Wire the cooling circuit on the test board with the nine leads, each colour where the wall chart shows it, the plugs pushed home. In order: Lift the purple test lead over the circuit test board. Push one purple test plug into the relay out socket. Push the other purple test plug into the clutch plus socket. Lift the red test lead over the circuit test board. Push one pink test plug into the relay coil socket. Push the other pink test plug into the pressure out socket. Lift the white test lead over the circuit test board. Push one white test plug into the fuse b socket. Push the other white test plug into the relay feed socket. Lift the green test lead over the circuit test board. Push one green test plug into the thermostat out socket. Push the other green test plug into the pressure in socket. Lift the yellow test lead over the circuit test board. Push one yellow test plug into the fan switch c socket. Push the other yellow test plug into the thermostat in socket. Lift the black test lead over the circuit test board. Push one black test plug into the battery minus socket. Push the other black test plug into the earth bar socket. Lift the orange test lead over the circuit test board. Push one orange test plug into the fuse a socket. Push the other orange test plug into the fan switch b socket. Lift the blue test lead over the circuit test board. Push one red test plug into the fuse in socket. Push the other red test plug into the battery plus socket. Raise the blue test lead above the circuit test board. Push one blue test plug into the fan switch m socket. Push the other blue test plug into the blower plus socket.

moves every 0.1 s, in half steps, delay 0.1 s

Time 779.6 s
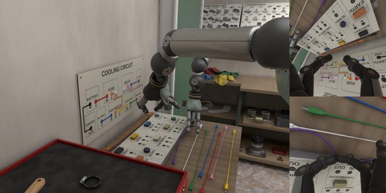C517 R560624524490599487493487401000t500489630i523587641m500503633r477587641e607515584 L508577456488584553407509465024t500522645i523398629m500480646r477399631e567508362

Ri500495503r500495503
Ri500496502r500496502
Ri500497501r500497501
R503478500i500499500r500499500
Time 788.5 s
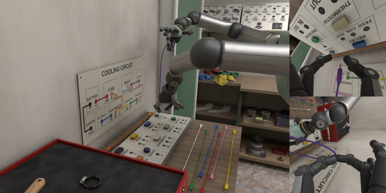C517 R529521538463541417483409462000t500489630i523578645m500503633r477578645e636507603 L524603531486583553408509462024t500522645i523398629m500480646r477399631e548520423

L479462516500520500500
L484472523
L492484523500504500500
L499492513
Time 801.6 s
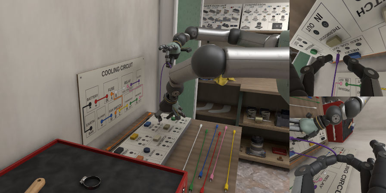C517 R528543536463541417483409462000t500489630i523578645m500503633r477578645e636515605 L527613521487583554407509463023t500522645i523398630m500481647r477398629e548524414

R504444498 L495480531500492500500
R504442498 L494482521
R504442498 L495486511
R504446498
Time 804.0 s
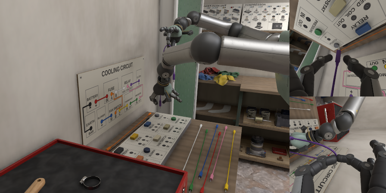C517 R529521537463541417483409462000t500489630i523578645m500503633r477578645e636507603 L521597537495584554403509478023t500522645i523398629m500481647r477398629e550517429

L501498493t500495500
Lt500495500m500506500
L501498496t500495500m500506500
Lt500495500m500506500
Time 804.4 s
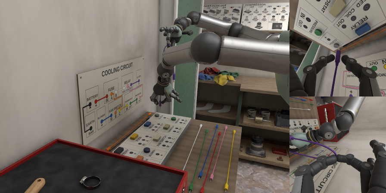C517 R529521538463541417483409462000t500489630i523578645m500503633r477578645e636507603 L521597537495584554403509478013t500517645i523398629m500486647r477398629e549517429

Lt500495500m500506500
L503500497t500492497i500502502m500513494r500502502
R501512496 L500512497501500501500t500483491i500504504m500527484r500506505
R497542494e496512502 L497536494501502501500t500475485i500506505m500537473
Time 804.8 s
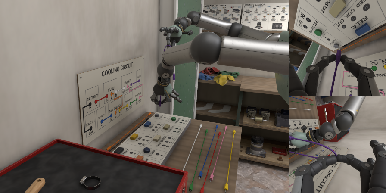C517 R529521538463541417483409462000t500489630i523578645m500503633r477578645e636507603 L521597536495584554403509478006t500514646i523398629m500490648r477398629e549517429

R496566493 L494558495500504500500t500476486i500506505m500536475r500506505
R496576493 L496568496499506501500t500475486i500506505m500537475r500506505e499536518
R498570496 L497562497t500476487i500506505r500507505e502532518
R501554499 L500550497i500507505r500507505e500532514
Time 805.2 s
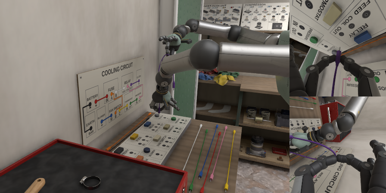C517 R528534537463541417483409462000t500489630i523578645m500503633r477578645e636511604 L520608536496584554402508481003t500512644i523404635m500491646r477405635e549523430

R504536498 L503534497r500507504e502526510
R504512496 Lr500507504e500512508
Li500504502
R501496496 L501496496i500504502r500506503
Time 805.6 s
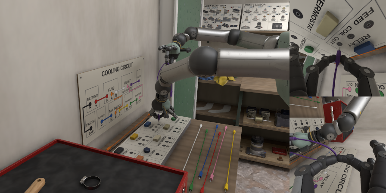C517 R528543537463541417483409462000t500489630i523578645m500503633r477578645e636515605 L520616536496584554402508482003t500512644i523411640m500491647r477414641e550527432

Li500504502
Li500505502r500504502
L500498497i500505502r500504502
R503504497 L503504494503500500500i500505502
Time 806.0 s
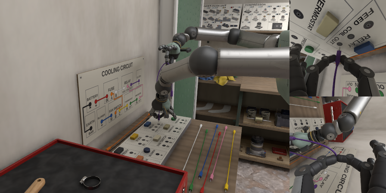C517 R528543537463541417483409462000t500489630i523578645m500503633r477578645e636515605 L520616536496584554402508482003t500512644i523416642m500491647r477419644e550527432

R503508497 L503508491
R501510496 L503508494501500499500
R501508496 L503508500
R503506497 L503508503
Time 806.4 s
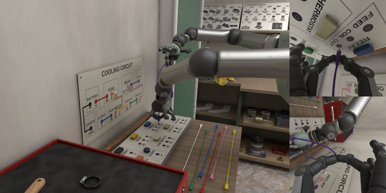C517 R528545537463541417483409462000t500489630i523578645m500503633r477578645e636516605 L520618535497583555402508482003t500512644i523421644m500491647r477422645e549529431

R501504499 L503506503
R503504497 L501502499
R503504497 L501504496
R501506496 L503508494
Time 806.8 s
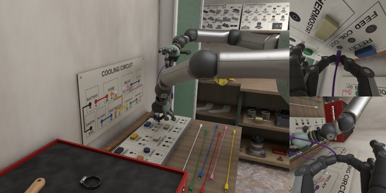C517 R528546537463541417483409462000t500489630i523578645m500503633r477578645e636516605 L520619536497583555402508482003t500512644i523421644m500491646r477422645e550530432

R500510497 L503514494
R500512497 L503520494
R501510499 L501524493
R500506497 L503530491
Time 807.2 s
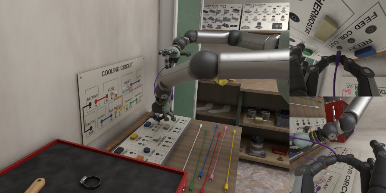C517 R528548537463541417483409462000t500489630i523578645m500503633r477578645e636517605 L520620536496583556402508482003t500512644i523421644m500491646r477422645e550530432

L504534490
R499500499 L502538489
L502538489
L501518496
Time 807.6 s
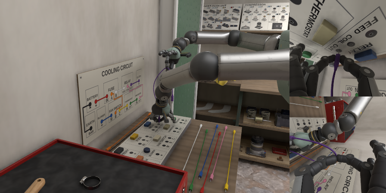C517 R528549537463541417483409462000t500489630i523578645m500503633r477578645e636518605 L520623535497583556402508482003t500511643i523421644m500490647r477422645e550532432

L503508494
L503500494
L501492496
L501486496
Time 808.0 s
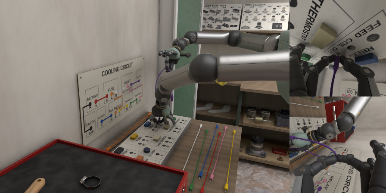C517 R528549537463541417483409462000t500489630i523578645m500503633r477578645e636518605 L520624536497583556402508482003t500511643i523421644m500490647r477422645e550533432

L501486496
hold
L503500497
hold
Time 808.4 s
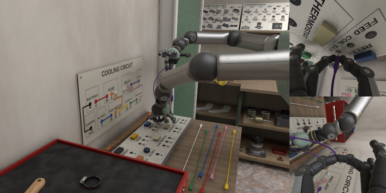C517 R528549537463541417483409462000t500489630i523578645m500503633r477578645e636518605 L520622535497583555402509482003t500511643i523421644m500490647r477422645e550532432

L501500499
hold
hold
L501498496t500483492i500501501m500528484
L500498494t500495498i500501500m500509496
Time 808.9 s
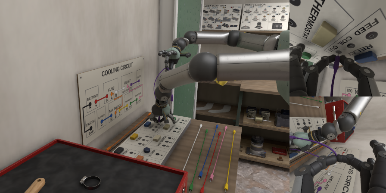C517 R528549537463541417483409462000t500489630i523578645m500503633r477578645e636518605 L520623535497583555402509482003t500511643i523421644m500490647r477422645e550532432

Lt500501500i500500499m500500501
L501498493i500499500m500500499
L502492477t500501500i500499500m500500499
L503484462m500500499
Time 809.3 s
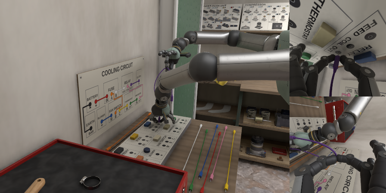C517 R528549537463541417483409462000t500489630i523578645m500503633r477578645e636518605 L520623535497583555402509482007t500513644i523421644m500488648r477422645e550532431

L504484460t500503500m500498500
L505488466t500508500i500491495m500492499r500491495e498486473
L502492480t500511500i500485491m500491499r500486492
Lt500508501i500484490m500494500r500486492
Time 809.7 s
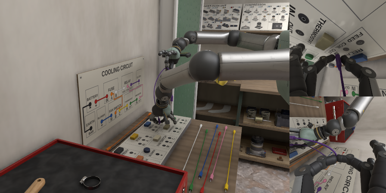C517 R528549537463541417483409462000t500489630i523578645m500503633r477578645e636518605 L520620527497583555402509482013t500516644i523419644m500485647r477420644e548529423

Lt500503501i500486490m500498500r500487491
Li500490493r500488491
Lt500499500
Li500497498
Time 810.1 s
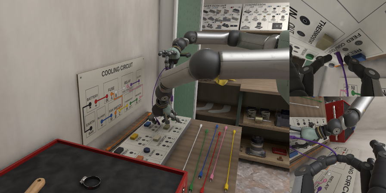C517 R528549537463541417483409462000t500489630i523578645m500503633r477578645e636518605 L520620527497583555402509482026t500523645i523401632m500480647r477403634e548528423

L503498497t500499500i500499499r500498498
hold
L503498497r500499499
Li500498498
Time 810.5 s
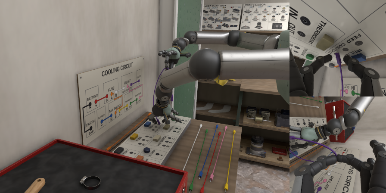C517 R528549537463541417483409462000t500489630i523578645m500503633r477578645e636518605 L520620527497583555402509482025t500522645i523399630m500480647r477398630e548528423

hold
hold
hold
hold
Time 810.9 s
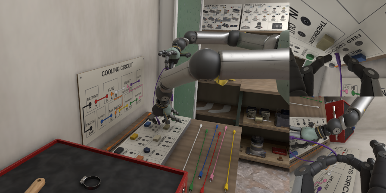C517 R528549537463541417483409462000t500489630i523578645m500503633r477578645e636518605 L520620527497583555402509482024t500522645i523399631m500480647r477397629e548528423

L501498496
L503500494
L503500494
L503498491
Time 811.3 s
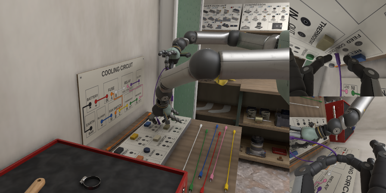C517 R528549537463541417483409462000t500489630i523578645m500503633r477578645e636518605 L520620526497583555402509482024t500522645i523399631m500480647r477397629e548528422

L504490476
L506482462500498500500
L514478464500488500500
L526476478500476500500
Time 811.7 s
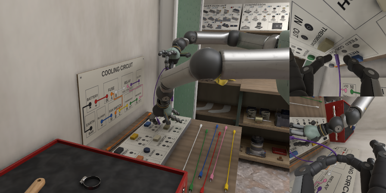C517 R528549537463541417483409462000t500489630i523578645m500503633r477578645e636518605 L521618522497583555402509481024t500522645i523399631m500480647r477397629e548527418

L532478498500472500500
R501494499 L530482512500474500500
R503478500 L518478525500480500500
R504458498 L505476530500486500500
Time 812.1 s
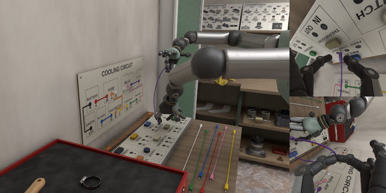C517 R528549537463541417483409462000t500489630i523578645m500503633r477578645e636517605 L526614521486583554408508463024t500522645i523399631m500480647r477397629e547526414

R504444498 L497476530
R504442498 L494480521500498500500
R503440497 L495486511
R504442496
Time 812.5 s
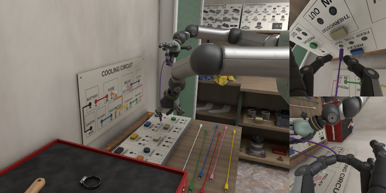C517 R528539537462541417483409462000t500489630i523578645m500503633r477578645e636514605 L526610527483583552410508457024t500522645i523399631m500480647r477397629e548524420

R506442497
R504442498
R504452498
R503464497e496480493
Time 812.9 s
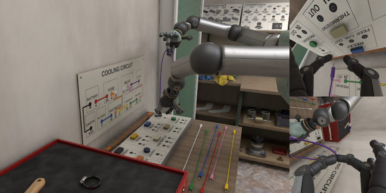C517 R529526537463541417483409462000t500489630i523578645m500503633r477578645e636509604 L526609528483583552410508457024t500522645i523399631m500480647r477397629e548524420

R503476497 Le500494508
hold
hold
hold
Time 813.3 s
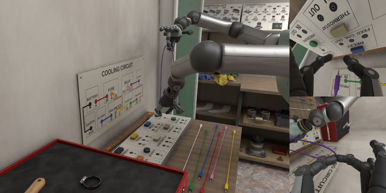C517 R529521537463541417483409462000t500489630i523578645m500503633r477578645e637505603 L526609528483583552410508457024t500522645i523399631m500480647r477397629e548522421

hold
hold
hold
hold
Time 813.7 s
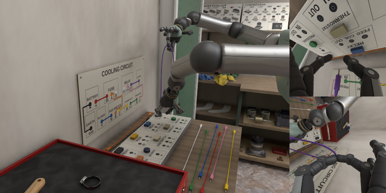C517 R529521538463541417483409462000t500489630i523578645m500503633r477578645e637506603 L526609528483583552410508457024t500522645i523399631m500480647r477397629e548523421

hold
hold
hold
hold
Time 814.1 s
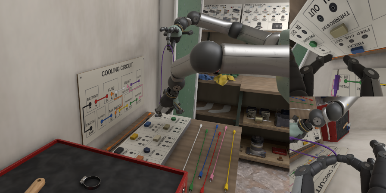C517 R529521538463541417483409462000t500489630i523578645m500503633r477578645e637506603 L526609528483583552410508457024t500522645i523399631m500480647r477397629e548523421

hold
hold
hold
hold
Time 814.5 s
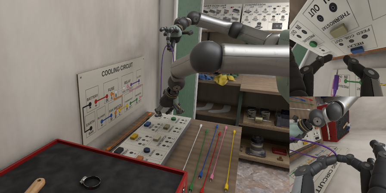C517 R529521538463541417483409462000t500489630i523578645m500503633r477578645e637506603 L526609528483583552410508457024t500522645i523399631m500480647r477397629e548523421

hold
hold
hold
hold
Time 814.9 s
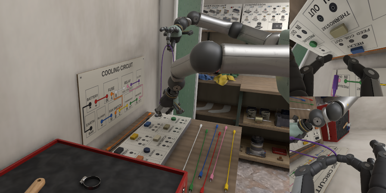C517 R529521538463541417483409462000t500489630i523578645m500503633r477578645e637506603 L526609528483583552410508457024t500522645i523399631m500480647r477397629e548523421

hold
hold
L494478500500514500500
L487458505500528500500
L482448510500534500500
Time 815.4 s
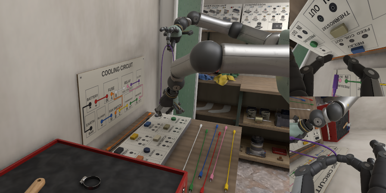C517 R529521538463541417483409462000t500489630i523578645m500503633r477578645e637506603 L525608528485584553408508461024t500522645i523399631m500480647r477397629e548522421

L484452517500532500500
L488464524500520500500
L495478528
L499488518
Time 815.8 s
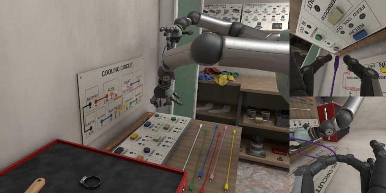C517 R529521537463541417483409462000t500489630i523578645m500503633r477578645e637506603 L522598532497584555402508481024t500522645i523399631m500480647r477397629e549516425

hold
hold
hold
L501498499t500497500i500498498m500503500
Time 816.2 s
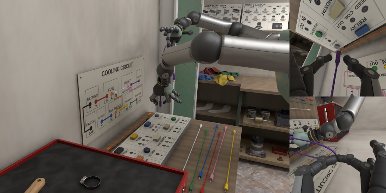C517 R529521538463541417483409462000t500489630i523578645m500503633r477578645e637506603 L521597535497584555402508481024t500522645i523399631m500480647r477397629e549516427

L500498500t500495500m500505500
Lt500495500
Lt500495500i500498498m500505500
Lt500495500m500505500
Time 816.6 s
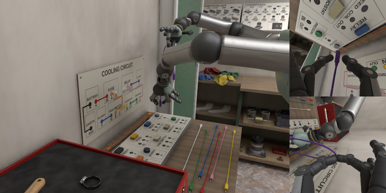C517 R529521538463541417483409462000t500489630i523578645m500503633r477578645e637506603 L521597535497584555402508481017t500518645i523399631m500483647r477397629e549516427

L503500497t500495500m500505500
Lt500495500m500505500
R500504497 L501504499t500495500m500505500
R499530499 L499526499504500501500t500492497i500499499m500514494r500502502
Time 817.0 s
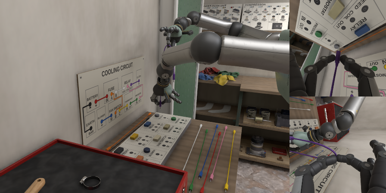C517 R529521538463541417483409462000t500489630i523578645m500503633r477578645e637506603 L521597535497584555402508481008t500513645i523400631m500488647r477397629e549516427

R496558499 L496552499507500501500t500483491i500502501m500527484r500506505
R494572500 L493566499t500476486i500505504m500537475
R497574500 L494566500504500501500i500506504m500535476r500506505
R501562499 L500556500t500476486i500504503m500536476r500506505
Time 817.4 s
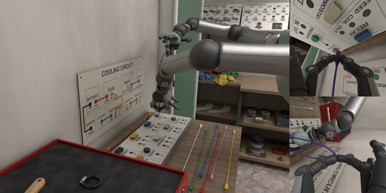C517 R528532538463541417483409462000t500489630i523578645m500503633r477578645e636510604 L520607535496582557402509482004t500511644i523405635m500490646r477402633e549523428

R503544497 L503542497i500503502r500507505
R504520496 L504520496r500507505
R503506497 Lt500477487r500507504
Lm500537476r500507504
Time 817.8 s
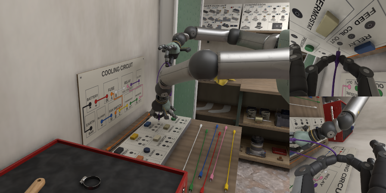C517 R528543538463541417483409462000t500489630i523578645m500503633r477578645e636515605 L520617536496581558402508482003t500511644i523413641m500490646r477409638e549530428

L500498497
Li500498498r500506503
hold
R503500497 L503502494r500504502
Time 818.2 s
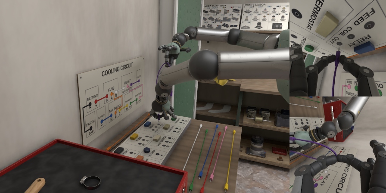C517 R527543538463541417483409462000t500489630i523578645m500503633r477578645e636515605 L520617536496581558402508482003t500511644i523414642m500490646r477416642e549530428

R503506497 L503506491499500501500r500504502
R501510496 L501510493
R501510496 L501508499
R503506497 L501506501
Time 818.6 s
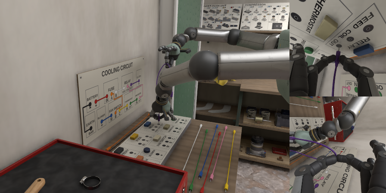C517 R528545538463541417483409462000t500489630i523578645m500503633r477578645e636516605 L520618535496582558402508482003t500511644i523416643m500490646r477421645e549530428

R503504497 L503504503
R503504497 L503504500
R501504496 L501504496
R501506496 L500506494
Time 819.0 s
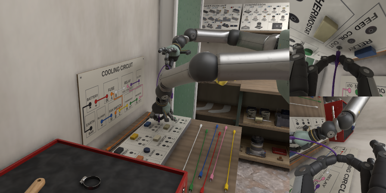C517 R528546538463541417483409462000t500489630i523578645m500503633r477578645e636516605 L520620536496582558402508482003t500511644i523416643m500490646r477422645e549532429

R501510496 L500510494
R503510497 L501514496e502504510
R501510499 L501516496
R501506499 L500516494
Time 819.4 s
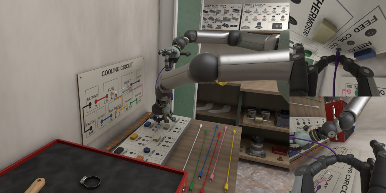C517 R528548538463541417483409462000t500489630i523578645m500503633r477578645e636518605 L520621535496581558402508482003t500511644i523416643m500490646r477422645e549532429

L501520493
L501522493
L503526491
R499500499 L503526491
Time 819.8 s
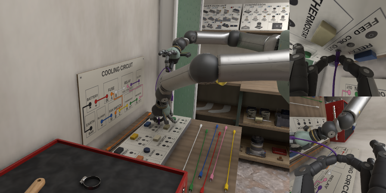C517 R528549538462541417483409462000t500489630i523578645m500503633r477578645e636518605 L520622535495581559402508482003t500510644i523416643m500489646r477422645e549533430

hold
L501514493
L503506494
L503498494
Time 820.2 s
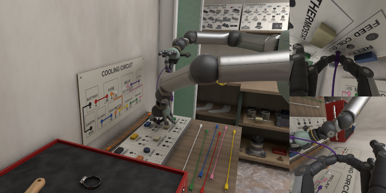C517 R528549538463541417483409462000t500489630i523578645m500503633r477578645e636518605 L520623536496581559402508482003t500510644i523416643m500489646r477422645e549533430

L501494496
hold
L501498496
hold
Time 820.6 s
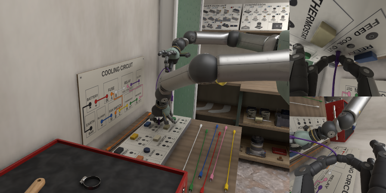C517 R527550538463541417483409462000t500489630i523578645m500503633r477578645e636518605 L520623536496582558402508482003t500511644i523416643m500490646r477422645e549533430

hold
hold
Lt500483491i500496498m500527485
Lt500495498i500499499m500509497
Lt500501500i500501500m500500501
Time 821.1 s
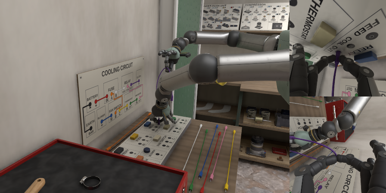C517 R527549538463541417483409462000t500489630i523578645m500503633r477578645e636518605 L520623536496582558402508482003t500511644i523416643m500489646r477422645e549533430

Li500501501m500499500
L501500496
Lt500501500m500500499
Lt500504500i500498499m500498499r500496498
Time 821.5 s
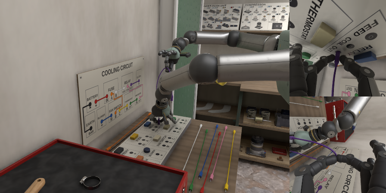C517 R528549538463541417483409462000t500489630i523578645m500503633r477578645e636518605 L520623535496582558402508482008t500512644i523416643m500487647r477422645e549533430

Lt500509500i500491494m500494499r500488494
Lm500492499r500486492
Li500488491m500495500r500484489
Li500492494r500487490
